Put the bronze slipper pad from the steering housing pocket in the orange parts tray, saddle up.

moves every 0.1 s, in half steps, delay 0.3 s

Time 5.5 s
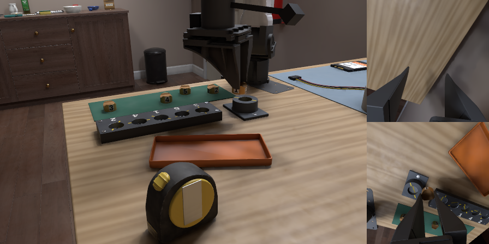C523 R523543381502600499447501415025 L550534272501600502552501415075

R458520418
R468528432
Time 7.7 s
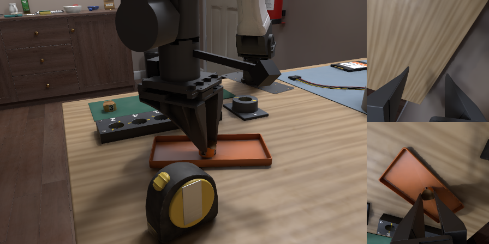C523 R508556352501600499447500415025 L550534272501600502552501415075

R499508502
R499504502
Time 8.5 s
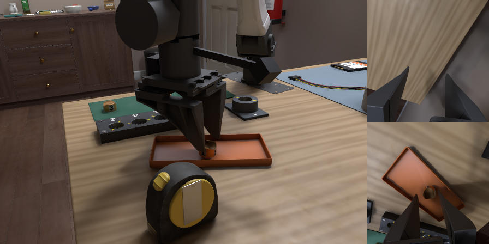C523 R508554352502600500447502415052 L550534272501600502552501415075

R501442498
hold
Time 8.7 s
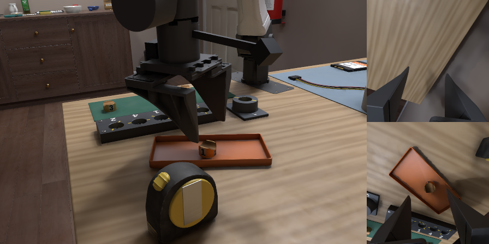C523 R508547352503600501447503415075 L550534272501600502552501415075

hold
hold
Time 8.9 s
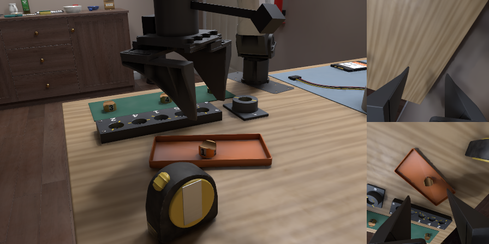C523 R508539352503600501447502415075 L550534272501600502552501415075

hold
hold
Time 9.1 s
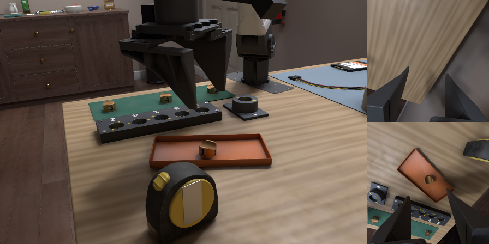C523 R508537352503600501447502415075 L550534272501600502552501415075

hold
hold
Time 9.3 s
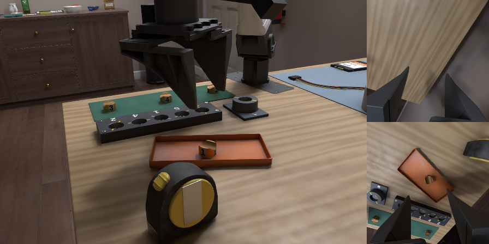C523 R508537352503600501447502415075 L550534272501600502552501415075

hold
hold
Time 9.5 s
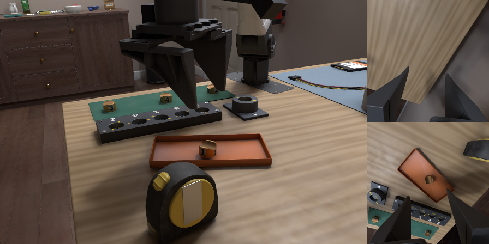C523 R508537352503600501447502415075 L550534272501600502552501415075

hold
hold
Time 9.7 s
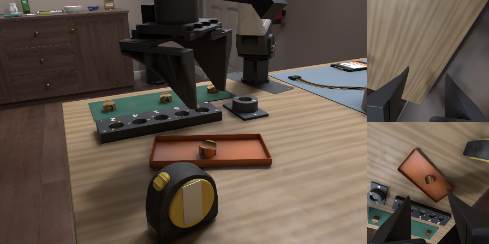C523 R508537352503600501447502415075 L550534272501600502552501415075

hold
hold
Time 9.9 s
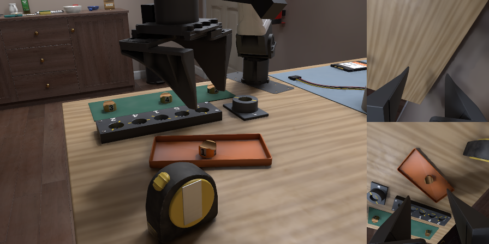C523 R508537352503600501447502415075 L550534272501600502552501415075

done
